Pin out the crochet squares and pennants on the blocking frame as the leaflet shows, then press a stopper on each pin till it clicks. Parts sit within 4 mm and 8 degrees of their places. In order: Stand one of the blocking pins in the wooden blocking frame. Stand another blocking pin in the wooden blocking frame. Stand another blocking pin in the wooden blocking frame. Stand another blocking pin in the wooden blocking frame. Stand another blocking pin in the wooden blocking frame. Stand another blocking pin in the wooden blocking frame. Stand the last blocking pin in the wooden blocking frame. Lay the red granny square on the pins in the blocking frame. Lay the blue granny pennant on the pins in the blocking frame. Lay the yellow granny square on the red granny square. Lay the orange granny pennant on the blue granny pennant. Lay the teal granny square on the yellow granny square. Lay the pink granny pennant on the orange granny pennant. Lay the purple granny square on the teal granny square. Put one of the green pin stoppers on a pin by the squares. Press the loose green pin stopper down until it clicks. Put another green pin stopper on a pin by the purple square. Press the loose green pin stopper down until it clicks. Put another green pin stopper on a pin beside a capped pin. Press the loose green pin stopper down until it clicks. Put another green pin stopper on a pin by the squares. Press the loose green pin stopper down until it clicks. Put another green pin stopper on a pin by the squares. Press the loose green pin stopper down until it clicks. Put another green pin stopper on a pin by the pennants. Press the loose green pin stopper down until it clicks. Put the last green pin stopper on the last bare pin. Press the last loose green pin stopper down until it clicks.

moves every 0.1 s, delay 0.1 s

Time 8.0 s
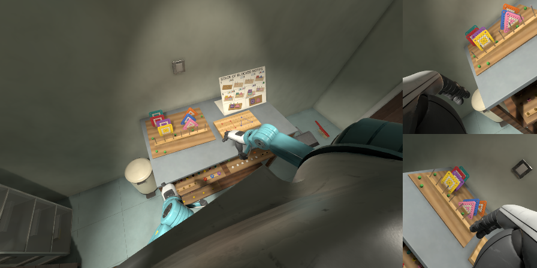C552 R537652347500600500445500584096t515488623i521606624m504606625e600590276 L473663293500600500555500416096t515512623i521394624m504394625e453610206 E467552

hold
Rm500498500
Ri498500500m500481499
Ri496500500m500456485
Ri495500500m501445462
Rm502460457
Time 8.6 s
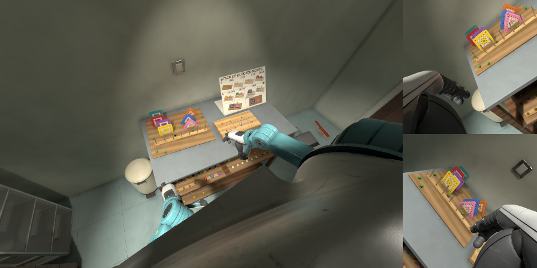C552 R537652347500600500445500584085t515488623i518605624m504571617e600590276 L473663293500600500555500416096t515512623i521394624m504394625e453610206 E467552

Ri498500500m502483470
hold
Rm500499494
Ri500499500m500500495
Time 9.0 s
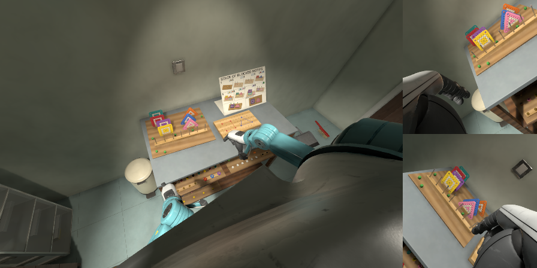C552 R537652347500600500445500584072t515488623i516605624m506544579e600590276 L473663293500600500555500416096t515512623i521394624m504394625e453610206 E467552

R500493500t500506501i500494501 L496495500
R499482501t500511501i500489501 L489487501
R493471506t500512501i500486498 L480476502
R485463514500499500500t500510499i499486492 L472467502
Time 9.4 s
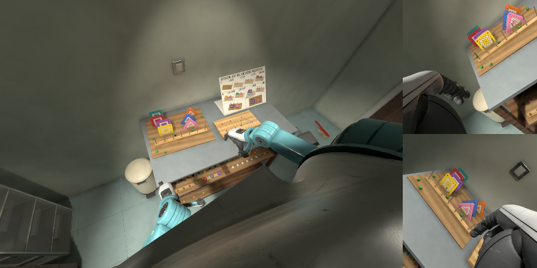C552 R537647347500600500445500584059t515496624i516596625m506544575e601589277 L470659293500600500555500416096t515512623i521394624m504394625e452611206 E467552

R476462522501498501500t500510493i500487484 L467461503
R469467528501498501500t500512486i501489486 L465459503
R465471532501498501500t500511484i501490491 L464458503e478498508
R464473533501497501500t501510488i501490497 L464458503e477497511
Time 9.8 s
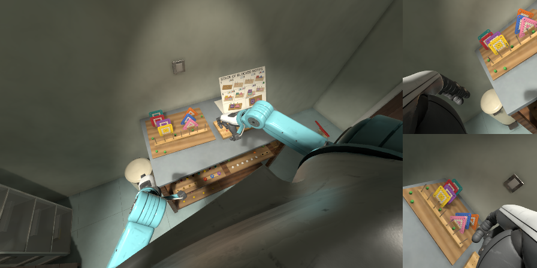C552 R526632357499600501443498582034t516511615i516577609m506544574e598589288 L456643294500600500555500416096t515512623i521394624m504394625e445610206 E467552

R463473532502497501500t501512494i501490499 L464457503e479496513
R463473532502497502500t501510498i501495500 L465457503e481495515
R464472533502497502500t501510500i501495500 L465458503e480493518
R464472533t500499500i501498499m500500499 L465458503e476491520
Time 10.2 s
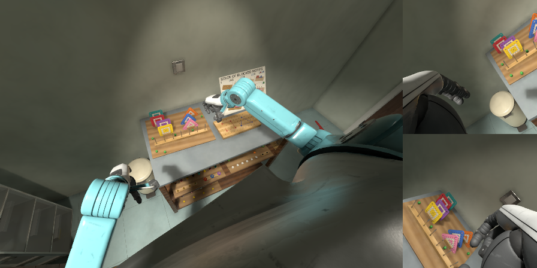C552 R510621371497600503440496580016t517524606i517567608m506544574e584590305 L441625295500600500555500416096t515512623i521394624m504394625e436609211 E467552

R464472533502498501500t500504498i501491496m500500497 L465458503e464485522
R463473532502497501500t500499500i500499500m500500501 L464458503e454478522
R463473532502497502500t500502501m500500501 L464458503e461477521
R464473532502498502500t500501500i500500501 L465457502e472480521
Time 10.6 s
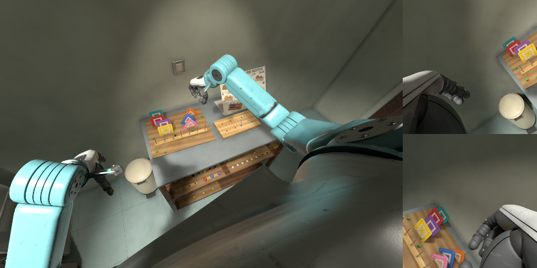C552 R495609385496600505437494577011t517527606i518563606m506543574e567586318 L426607296500600500555500416096t515512623i521394624m504394625e421603219 E467552

R465472532502498502500t501509497i501491497m500500498 L466457502e478480521
R465473532502497501500t501502500i500501501m500500501 L465458503e470473518
R465473532502497501500m500500501 L464458503e457462511
R465475531502498501500 L463458502e454457506
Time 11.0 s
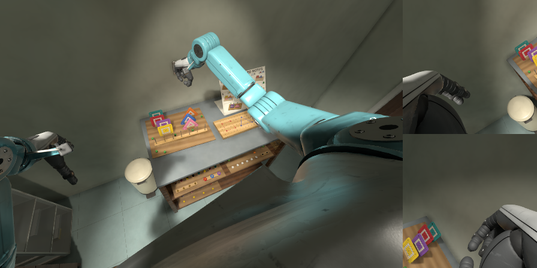C552 R480598399494600506434491575005t518532605i518561607m506543574e548577328 L411589297500600500555500416096t515512623i521394624m504394625e409593228 E467552

R471479525502499501500 L464458502e461458504
R479485518502499501500 L465458503e469460503
R489491511 L466457503e470456500
L466457503e470452495
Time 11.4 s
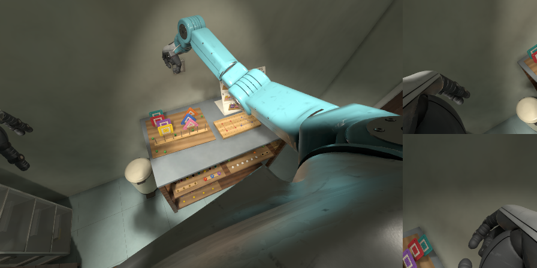C552 R469590408493599508432490573009t518530606i518564608m506543574e534563334 L396571299500600500555500416096t515512623i521394624m504394625e393575230 E467552

L465458502e473450491
L465457502e478449491
L465457503e482450489
L465458503e488454492
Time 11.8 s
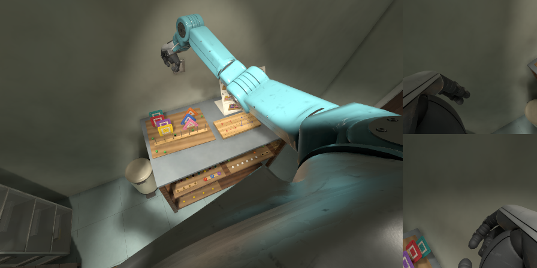C552 R468589409493599508432489573009t518530606i518564608m506543574e532562334 L381552300500600500555500416096t515512623i521394624m504394625e381554227 E467552

L465459502e494461497
L467461502
L474472502
L483488502
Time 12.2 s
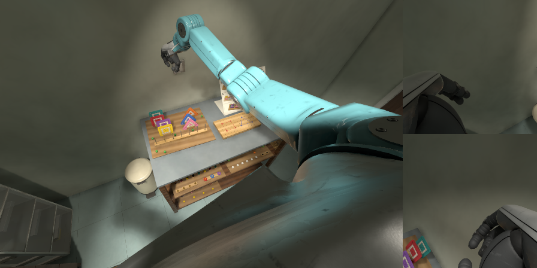C552 R468589409493599508433489573009t518530606i518564608m506543574e532562334 L367536301501600500555499416096t515512623i521394624m504394625e378537226 E467552

L490499501
hold
hold
hold
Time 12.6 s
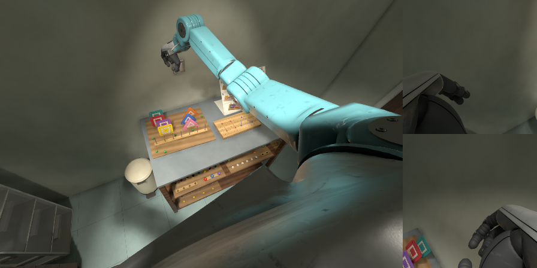C552 R468589409493599508433489573009t518530606i518564608m506543574e532562334 L364534301500600500555500416096t515512623i521394624m504394625e378534227 E467552

hold
R500502501 L500502500
R500505501e499505500 L500505500e501506502
R499508500e498510499 L500508500e501511503
R500512500e499514499 L500512500e501515503
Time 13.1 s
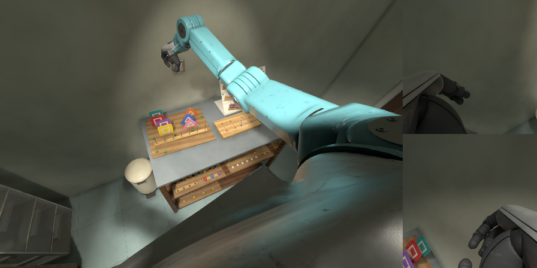C552 R468589409493599508433489573009t518530606i518564608m506543574e532562334 L364534301500600500555500416096t515512623i521394624m504394625e378535227 E467552

R500515500e499516500 L500515501e501517503
R500519500e500520500 L501519501e501520503
R499521500e499522500 L501521500e501523502
R500523500e499524500 L500523500e500525502
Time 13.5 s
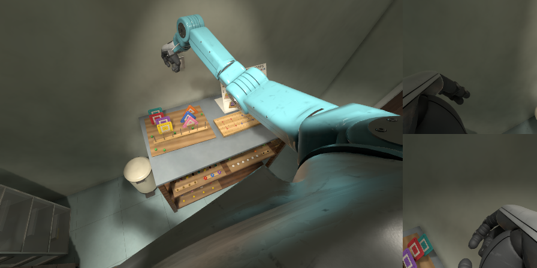C552 R468589409493599508432489573009t518530606i518564608m506543574e531562333 L364534301500600500555500416096t515512623i521394624m504394625e379536228 E467552

R500526500e499525499 L499526500e500527501
R500527500e500525499 L500526500e500527500
R500524500e500524500 L500525500e500525501
R500523500e500524500 L500524500e500524501
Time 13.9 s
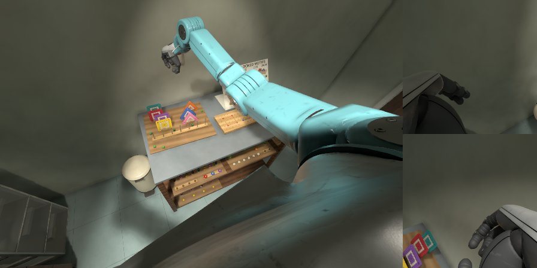C552 R468591409493599508432489573009t518530606i518564608m506543574e531563333 L364536301500600500555500416096t515512623i521394624m504394625e379538228 E467552

R500522500e500523500 L500522500e500523501
R500520500e500522501 L500520500e500521502
R500520500e500522501 L500520500e500522502
R500520500e500522501 L500520500e500521502
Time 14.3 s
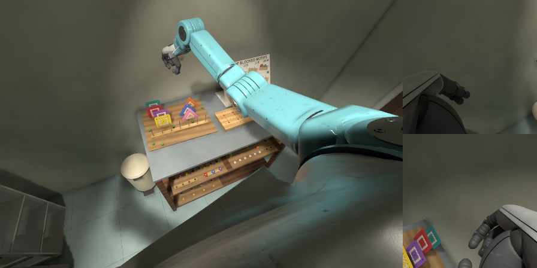C552 R469591408493599508432489573009t518530606i518564608m506543574e532564332 L364536300500600500555500416096t515512623i521394624m504394625e379538228 E467552

R500522500e500522501 L500521500e499522502
R500521500e500522501 L500521500e499521502
R500521500e500522501 L500520500e499521502
R500520500e500522501 L500520500e499520502
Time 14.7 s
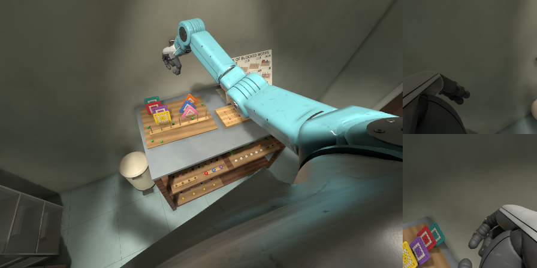C552 R469591408493599508432489573009t518530606i518564608m506543574e532565332 L365537300500600500555500416096t515512623i521394624m504394625e379539228 E467552

R500520500e500522501 L500520500e499521502
R500520500e500522501 L499520500e499521502
R500519500e500521502 L500519501e499520503
R500519500e500522502 L500519501e499520503
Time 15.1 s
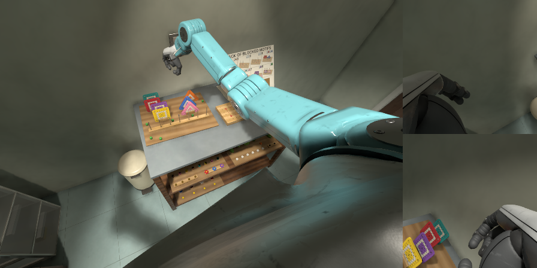C552 R470592407493599508432489573009t518530606i518564608m506543574e533566332 L365537299500600500555500416096t515512623i521394624m504394625e379540228 E467552

R500520500e500523502 L500520500e499521502
R500521500e500523502 L500520500e498521502
R500520500e500523502 L500520500e498521502
R500520500e500523502 L500520500e498521503
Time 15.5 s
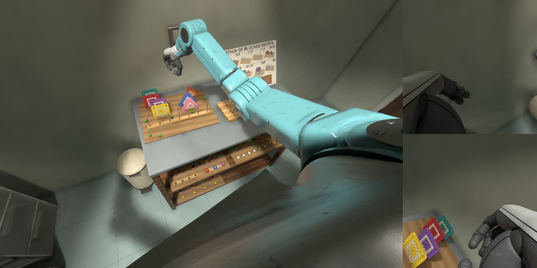C552 R470591405493599508433489573009t518530606i518564608m506543574e534567331 L366536298500600500555500416096t515512623i521394624m504394625e380540228 E467552

R500520500e500523502 L500520500e498522503
R500520501e500523502 L500520500e498521503
R500522501e500524502 L500522500e498523502
R500521500e500524502 L500521500e498522503
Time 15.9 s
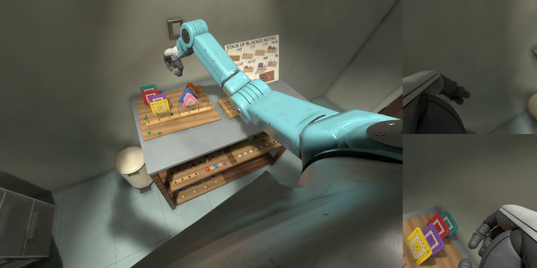C552 R471591404493599508433489573009t518530606i518564608m506543574e535568330 L367536296500600500555500416096t515512623i521394624m504394625e380541227 E467552

R500520500e501523502 L499520500e498521503
R500519500e501522503 L500519500e498520503
R500520500e500523503 L500520500e497521503
R500522500499500500500e500525503 L500521500e497522503
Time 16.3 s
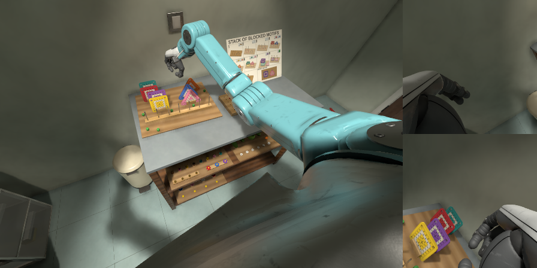C552 R472591403493599509433489573009t518530606i518564608m506543574e536570329 L368536295500600500555500416096t515512623i521394624m504394625e380542226 E467552

R500522500e500526503 L499522500e497523504
R500522500e501526503 L500522500e497524504
R500521500e501525503 L500521500e497523504
R500520500e501525503 L500520500e497522504
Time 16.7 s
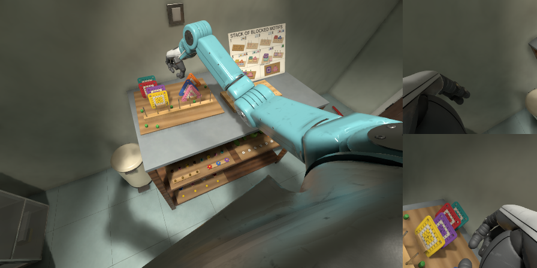C552 R474591400493599508433489573009t518530606i518564608m506543574e538571328 L369536292500600500555500416096t515512623i521394624m504394625e380543225 E467552

R500521500e501526503 L500521500e496522503
R500522500e501527503 L500522500e496522503
R500522500e501527503 L500522500e495522502
R500521500e501527503 L500521500e495521501
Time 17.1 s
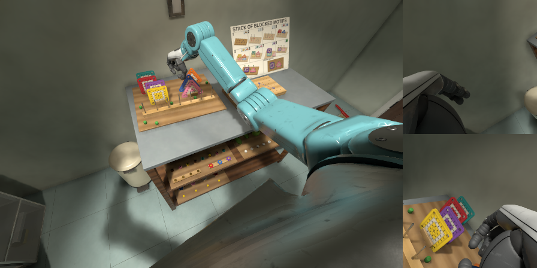C552 R476591398493599508432489573009t518530606i518564608m506543574e540573327 L371536290500600500555500416096t515512623i521394624m504394625e380543224 E467552

R500519500e501526504 L500520500e494519500
R500517500e500525505 L500517500e494517501
R500513500e500521504 L501513499e495514502
R500510500e500515502 L501509499e497510501
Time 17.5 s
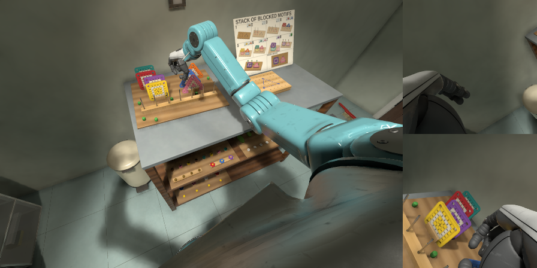C552 R478590394493599508433489573009t518530606i518564608m506543574e542574326 L373535287500600500555500416096t515512623i521394624m504394625e380542221 E467552

R500505500e501509501 L501506499e498506499
R500503499
R500501499500500500500
hold
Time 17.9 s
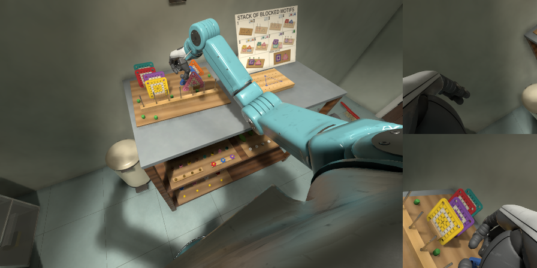C552 R479588393493599508433489573009t518530606i518564608m506543574e543575325 L374533285500600500555500416096t515512623i521394624m504394625e380541220 E467552

hold
R500500501
R500492501
R500482500
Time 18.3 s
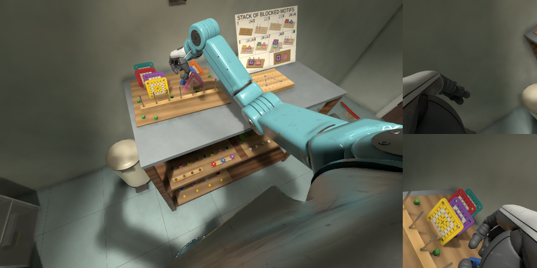C552 R479588393493599508433489573009t518530606i518564608m506543574e543575325 L374533285500600500555500416096t515512623i521394624m504394625e380541220 E467552

R500478500
R500481500
R500489500
hold
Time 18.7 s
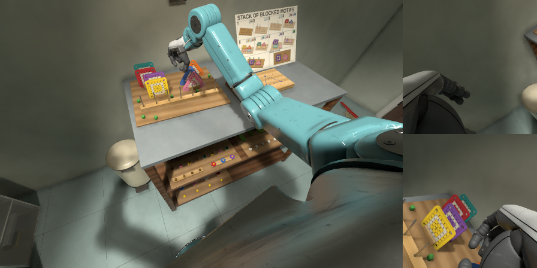C552 R479579393492599508433489573009t518530606i518564608m506543574e542571327 L374533285500600500555500416096t515512623i521394624m504394625e380541220 E467552

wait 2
R499500500
R496498499501499500500
R491496498502497500500e501494503
R485494498502496500500e502489506
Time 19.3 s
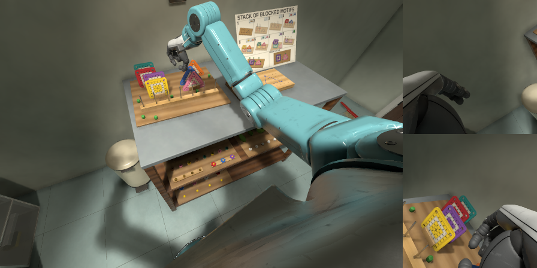C552 R478579393492599509432488572009t518530606i518564608m506543574e542570328 L374533285500600500555500416096t515512623i521394624m504394625e380541220 E467552

R481494497502495500500e502485508
R479494497502494500500e503482508
R479495497502494500500e504478509
R482497498501496500500e505476509
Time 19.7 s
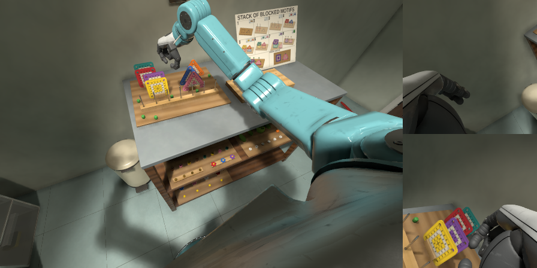C552 R469576392492599511426487566009t518530606i518564608m506543574e542564331 L374533285500600500555500416096t515512623i521394624m504394625e380541220 E467552

R486500500500497500500e507476508
R493502503e508475508
R499504507499501500500e510475507
R505505510498503500500e510476506
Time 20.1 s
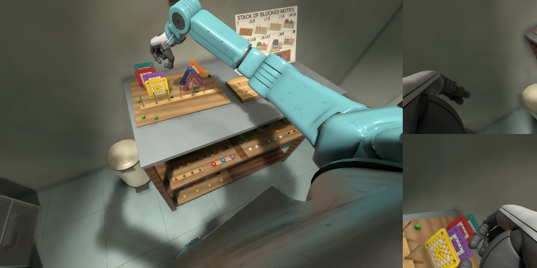C552 R465576392492599511424487564009t518530606i518564608m506543574e545554334 L374534285500600500555500416096t515512623i521394624m504394625e380541220 E467552

R510506513498504500500e510478505
R514504515498505501500e511480503
R515503515498505501500e509483502
R514502513499505501500e508487501
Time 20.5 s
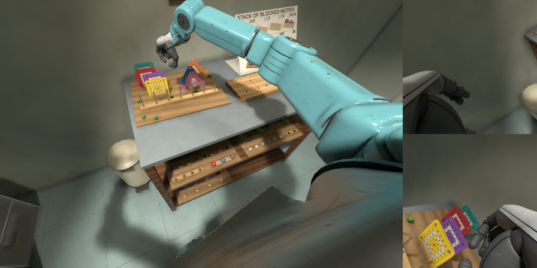C552 R469578398493599509429489569009t518530606i518564608m506543574e549544336 L374533285500600500555500416096t515512623i521394624m504394625e380541220 E467552

R511502510499505501500e506491501
R507501506e504494500
hold
R501500501
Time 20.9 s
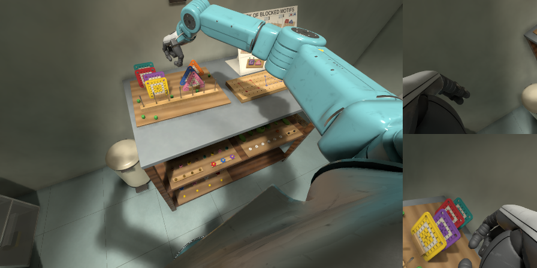C552 R473579401492599508432489573009t518530606i518564608m506543574e551540337 L374533285500600500555500416096t515512623i521394624m504394625e380541220 E467552

hold
hold
R500511499
R500523499
R501535500
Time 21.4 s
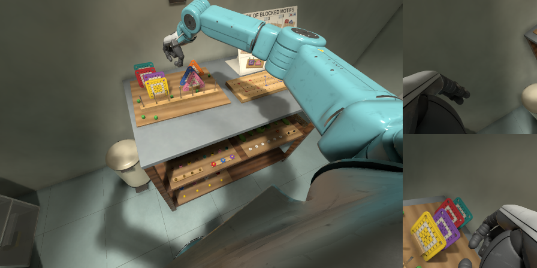C552 R473580401492599508432488573009t518530606i518564608m506543574e551540337 L374534285500600500555500416096t515512623i521394624m504394625e380541220 E467552

R500540501500501500500
R500536500
R500526499
R500513500
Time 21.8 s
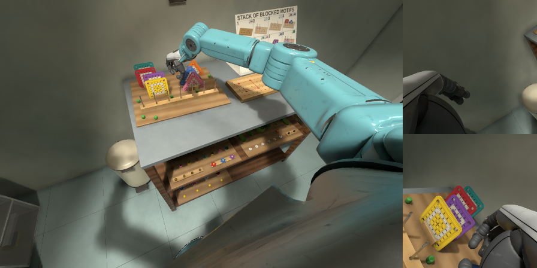C552 R473596401493599508433489573009t518530606i518564608m506543574e551547336 L374534285500600500555500416096t515512623i521394624m504394625e380541220 E467552

R500505500
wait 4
Li501500500m501500500
Li502500500
Li502500500m502500500
hold
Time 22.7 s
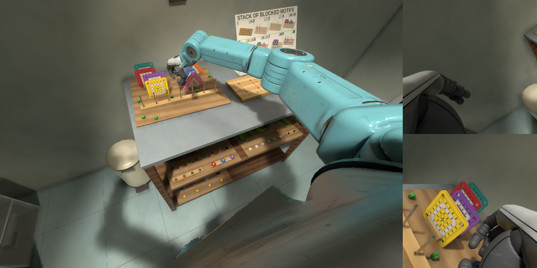C552 R473599401492599508433489573009t518530606i518564608m506543574e551549336 L374534285500600500555500416096t515512623i523395624m505394625e380541220 E467552

hold
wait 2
R503506499 Lt500498501i500506501m500503500
R506513498 Lt500492501i500511501m500508500
R507518499500499500500 Lt500488501i501514501m500512500
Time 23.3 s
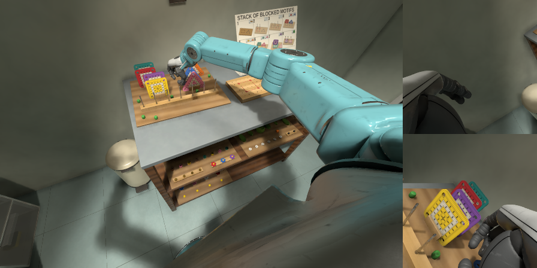C552 R474601401492599508433489573009t518530606i518564608m506543574e551550336 L374534285500600500555500416096t515511623i523399625m506396625e380541220 E467552

R505519499t500503500i500497500 Lt500487501i501512500m500512500
R503517500t500505500i500495500 Li500511500m500512500
R501514499i500495500 Li500511500m500512500
R500508500 Lt500497498i500511500m500512500
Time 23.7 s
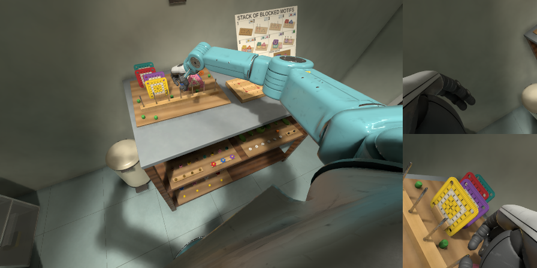C552 R476608401492599508432489573004t518533606i518561608m506543574e553553335 L374534285500600500555500416068t515496626i524415626m506411625e380541220 E467552

Lt500493499i500512500m500512500
Rt500498499i501498499m500500499 Lt500490500i500512500m500512500
Rt500499500i501497500m499500500 Lt500489500m500512500
Rt500502500i501495500m499500500 Lt500489500i500506500m500507500
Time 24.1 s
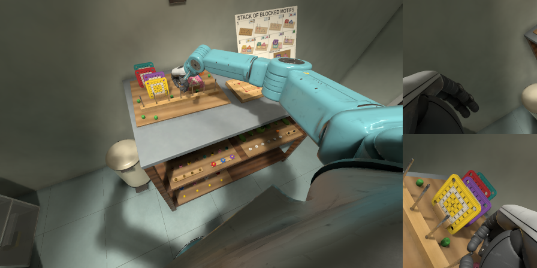C552 R476609401492599508432489573002t518534606i519559608m506543574e552554335 L374534285500600500555500416045t515488625i524430626m506427625e380541220 E467552

Rt500504500i500495500m500500501 Lt500489500i500504500m500505500
Rt500504500i500495500m501500500 Lt500489500m500503500
Rt500503500i500496500 Lt500499499i500502499
Rt500503500 Lt500497499i500503499m500504499
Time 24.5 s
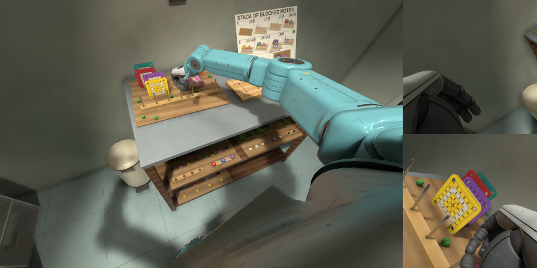C552 R476609401492599508432489573000t518537606i519553608m506543574e552554335 L374534285500600500555500416026t515475625i524435626m506434625e380541220 E467552

Rt500503500 Lt500496500i500499500m500501500
Rt500504500 Lt500496500i500501500m500501500
Rt500500499i500499499 Lt500496500m500501500
Rt500501498i501497498m500500499 Lt499500500i500499500m500499500
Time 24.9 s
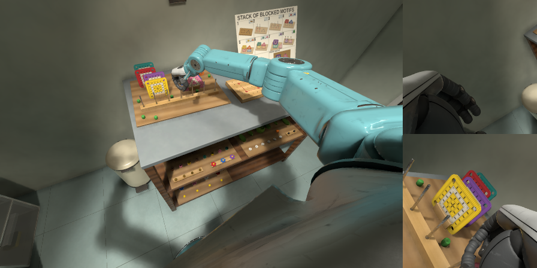C552 R476609401492599508432489573000t518540607i519551608m507543574e552554335 L374534285500600500555500416022t516473624i524436625m506436625e380541220 E467552

Rt500501499m500500497 Lt499500500
Rm500500497
Rm500500497
Rm500500497
Ri500498499
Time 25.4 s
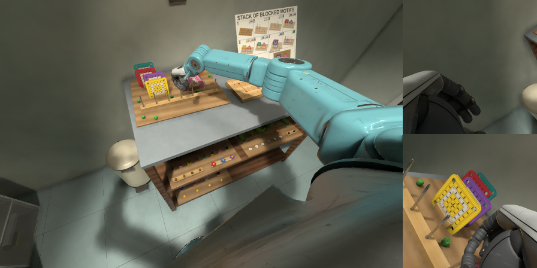C552 R476609401492599508432489573000t518539606i520550607m507543570e552554335 L374534285500600500555500416023t515472624i524435625m506435625e380541220 E467552

hold
Rt500499500i499502500m500500501
Rt500494500i499509500m500500502
Rt500491500i498513500m499500505
Rt500492500
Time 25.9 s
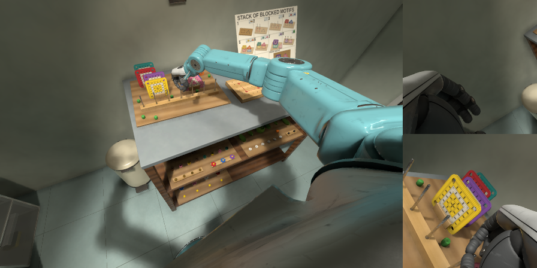C552 R476609401492599508432489573000t518536606i519556608m507543570e552554335 L374534285500600500555500416023t515472624i524435625m506435625e380541220 E467552

Ri499506500m500500502
Rm500500501
Rt500499500
R500499500e500495502
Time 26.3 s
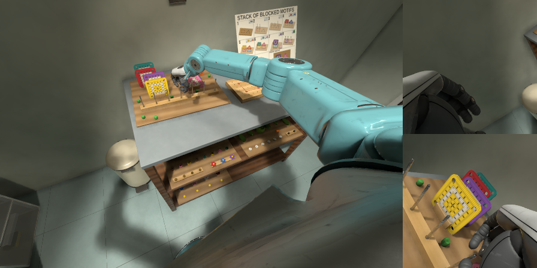C552 R476609401492599508432489573009t518530606i518564608m506543574e552554335 L374534285500600500555500416023t515472624i524435625m506435625e380541220 E467552

R500491500
R500481500
R500477500
R500479501
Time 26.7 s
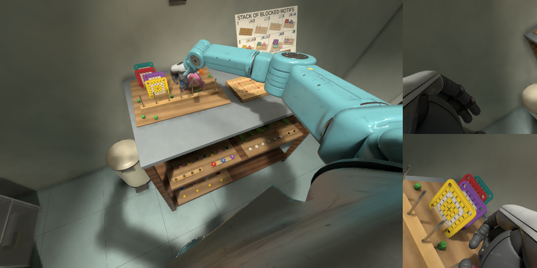C552 R476604401492599508432489573009t518530606i518565608m506543574e553551335 L374533285500600500555500416023t515472624i524435625m506435625e380541220 E467552

R500488501
R499496500
hold
hold
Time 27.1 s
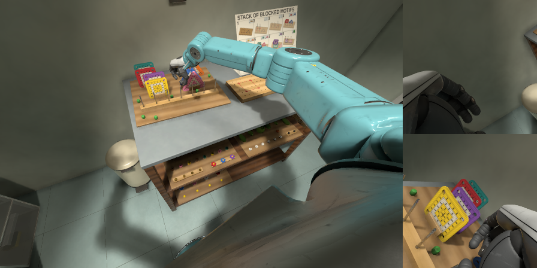C552 R476600401492599508432489573009t518530606i518565608m506543574e554549336 L374533285500600500555500416023t515472624i524435625m506435625e380541220 E467552

R502510501500501499500
R504519501t500503500i500497500
R504523500t500505500i501495500
R502520500
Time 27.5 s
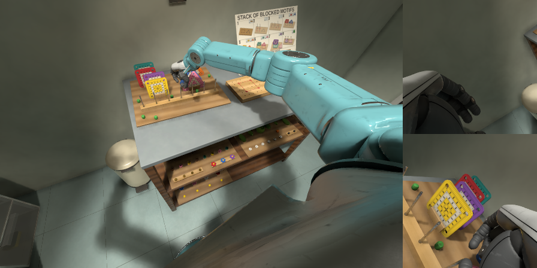C552 R477605401493599508433489573007t518531606i518563608m506543574e553550335 L374533285500600500555500416023t515472624i524435625m506435625e380541220 E467552

R501512500i500496500
Ri500498500
Rt500497500
R500500500t500500499i500497499m500500498
